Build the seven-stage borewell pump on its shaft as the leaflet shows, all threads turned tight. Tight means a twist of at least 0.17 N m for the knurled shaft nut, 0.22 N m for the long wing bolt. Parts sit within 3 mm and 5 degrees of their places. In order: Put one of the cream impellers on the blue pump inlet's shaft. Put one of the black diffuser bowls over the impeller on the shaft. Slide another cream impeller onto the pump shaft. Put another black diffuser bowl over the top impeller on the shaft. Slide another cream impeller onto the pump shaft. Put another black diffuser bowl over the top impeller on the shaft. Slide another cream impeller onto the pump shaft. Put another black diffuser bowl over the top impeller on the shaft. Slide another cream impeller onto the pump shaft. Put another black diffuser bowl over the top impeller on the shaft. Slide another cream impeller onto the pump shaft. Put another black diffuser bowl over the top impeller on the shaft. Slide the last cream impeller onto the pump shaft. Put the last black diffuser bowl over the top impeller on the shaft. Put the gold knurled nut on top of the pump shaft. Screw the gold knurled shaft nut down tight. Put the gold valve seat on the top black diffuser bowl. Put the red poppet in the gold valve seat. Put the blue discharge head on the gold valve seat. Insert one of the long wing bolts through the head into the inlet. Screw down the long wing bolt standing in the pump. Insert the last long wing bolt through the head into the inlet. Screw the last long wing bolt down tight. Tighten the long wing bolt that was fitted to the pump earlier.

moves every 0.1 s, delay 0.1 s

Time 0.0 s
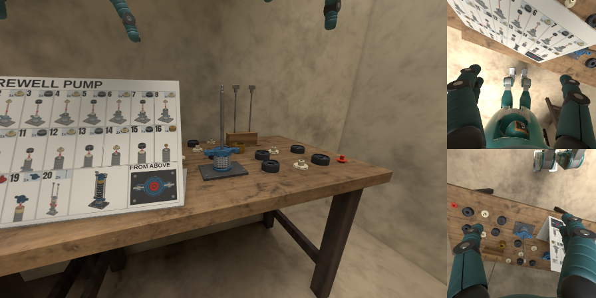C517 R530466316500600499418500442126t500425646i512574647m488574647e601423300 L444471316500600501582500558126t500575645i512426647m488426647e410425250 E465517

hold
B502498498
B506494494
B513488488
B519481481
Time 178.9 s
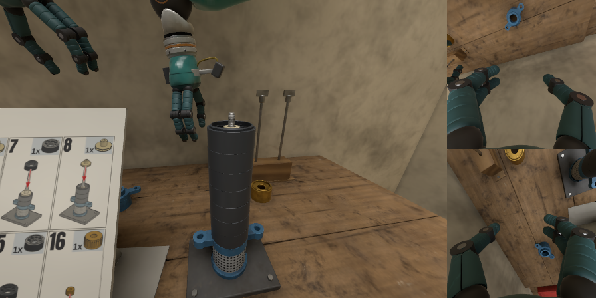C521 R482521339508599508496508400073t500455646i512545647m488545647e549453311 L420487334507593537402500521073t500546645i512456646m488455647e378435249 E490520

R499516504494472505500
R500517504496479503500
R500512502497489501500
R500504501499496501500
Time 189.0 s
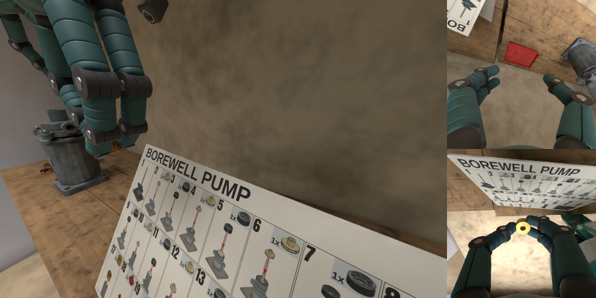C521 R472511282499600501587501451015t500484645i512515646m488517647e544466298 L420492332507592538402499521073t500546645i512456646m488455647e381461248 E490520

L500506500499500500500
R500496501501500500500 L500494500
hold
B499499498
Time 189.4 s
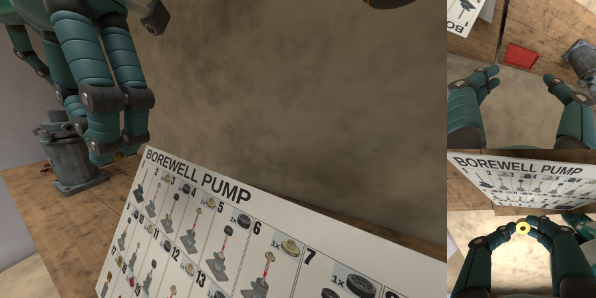C521 R472511282500600500587500451015t500484645i512515646m488517647e544466299 L420493332507593537402500521073t500546645i512456646m488455647e381462249 E490520

B497497491
B493493480
B488489467
B483485456
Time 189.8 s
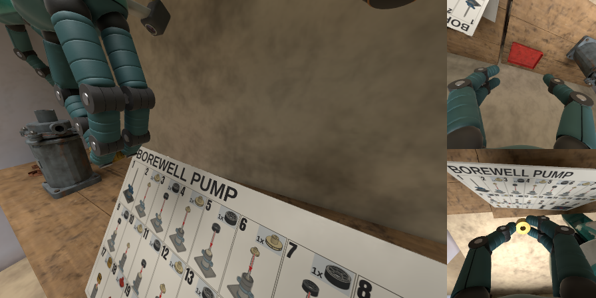C521 R472511282500600500587500451015t500484645i512515646m488517647e545466298 L420493332508593537402500521073t500546645i512456646m488455647e382462248 E490520

B480481446
Rm500486494 B477479438
B475477432
B473476428
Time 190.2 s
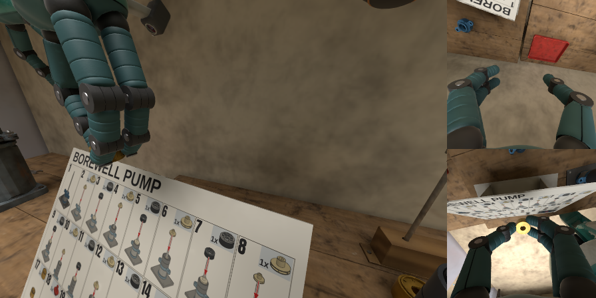C521 R472511282500600500587500450015t500484645i512515646m488516646e544466298 L420493332508593537402500521073t500546645i512456646m488455647e381462248 E490520

B472475425
B472476425
B472476427
B474477431
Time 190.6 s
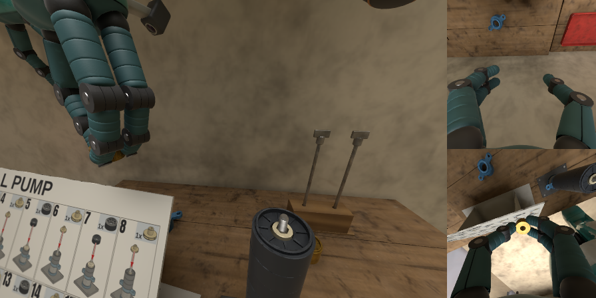C521 R472511282499600500587500451015t500484645i512515646m488516646e540466301 L420493332507593537402499521073t500546645i512456646m488455647e378462246 E490520

B477479436
B479481443
B482484452
B487488463
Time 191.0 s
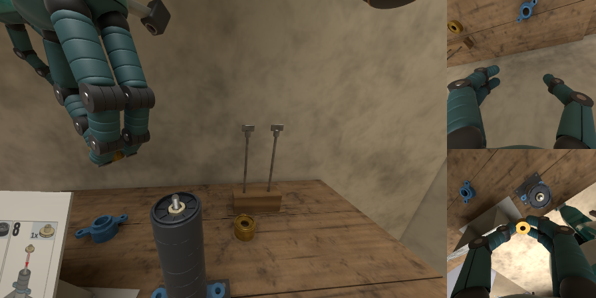C521 R472511282499600500587501451015t500484645i512515646m488516646e544466299 L420493332507593537402499521073t500546645i512456646m488455647e381462249 E490520

B491492475
B495495487
hold
R499500500
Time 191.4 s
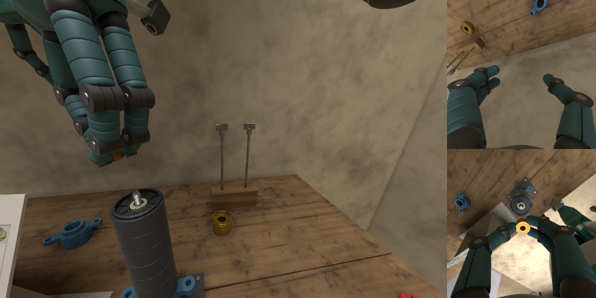C521 R472511282499600500587501451015t500484645i512515646m488516646e544466299 L420493332507593537402499521073t500546645i512456646m488455647e381462249 E490520

hold
hold
hold
R501509501 L502502499
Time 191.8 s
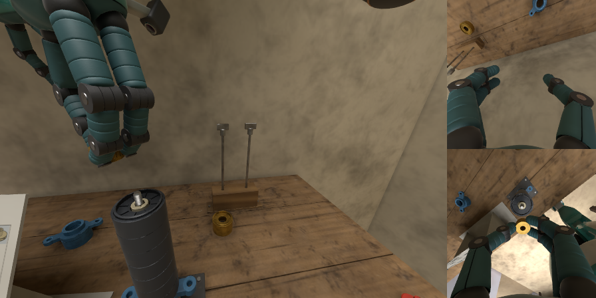C521 R472511282500600500587500451015t500484645i512515646m488516646e544466299 L420493332507593537402500521073t500546645i512456646m488455647e381462249 E490520

R500518502500501500500 L502504499
R500514501 L501503499
L500500500500500499500
L500499500
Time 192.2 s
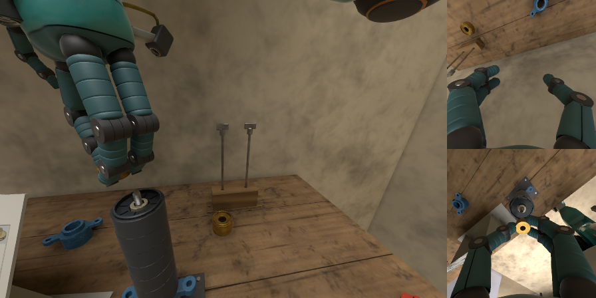C521 R472516283500600500586500450015t500484645i512515646m488516646e545469299 L421494332508593537402500521073t500546645i512456646m488455647e381462248 E490520

hold
E502501
E515512
E532528
E542537
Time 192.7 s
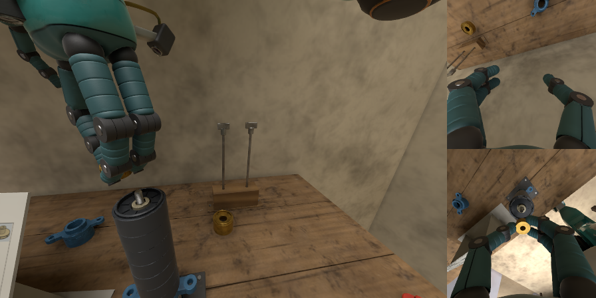C521 R473516283500600500586500448015t500484645i512515646m488516646e546469298 L422494333509593537403500523073t500546645i512456646m488455647e382462250 E491521

E533529
hold
hold
hold
